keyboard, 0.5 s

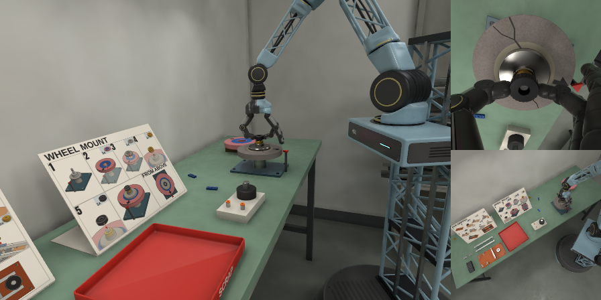R 135 294 1199, 1 100 0, 98 -1 -19, 36, tips 0 -33 158, 30 94 177, 0 26 159, -30 94 177. Camera 439, -2 27 96, 100 6 0

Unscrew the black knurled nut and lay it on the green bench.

> r1 q4 x15
